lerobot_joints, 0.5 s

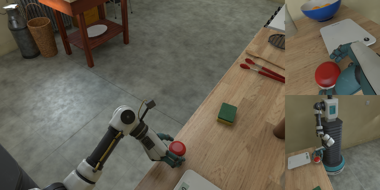R joints 20 8 95 131 96 -54, 526 -375 53, 61 -44 -66, -58 -82 0, 73, tips 15 2 124, 24 91 126, 6 91 125, -10 40 64, -22 40 58. Torso joints 433. Camera 152 -520 728, 55 43 -72, 62 -79 0
{"j1.pos": 19.8, "j2.pos": 8.4, "j3.pos": 95.4, "j4.pos": 130.8, "j5.pos": 95.8, "j6.pos": -53.5, "grip.pos": 76, "thumb_x.pos": 15.4, "thumb_y.pos": 2.4, "thumb_z.pos": 124.4, "index_x.pos": 24.1, "index_y.pos": 90.7, "index_z.pos": 125.6, "middle_x.pos": 6.3, "middle_y.pos": 90.7, "middle_z.pos": 125.3, "ring_x.pos": -9.7, "ring_y.pos": 40.3, "ring_z.pos": 64.5, "little_x.pos": -21.9, "little_y.pos": 40.0, "little_z.pos": 58.1, "t1.pos": 433.1}

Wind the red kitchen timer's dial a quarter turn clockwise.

{"j1.pos": 11.9, "j2.pos": 16.6, "j3.pos": 104.0, "j4.pos": 145.5, "j5.pos": 85.6, "j6.pos": -60.7, "grip.pos": 76, "thumb_x.pos": 15.2, "thumb_y.pos": 2.0, "thumb_z.pos": 124.6, "index_x.pos": 24.1, "index_y.pos": 91.0, "index_z.pos": 125.5, "middle_x.pos": 6.8, "middle_y.pos": 91.0, "middle_z.pos": 125.3, "ring_x.pos": -9.7, "ring_y.pos": 40.3, "ring_z.pos": 66.2, "little_x.pos": -21.3, "little_y.pos": 38.9, "little_z.pos": 59.6, "t1.pos": 433.1}
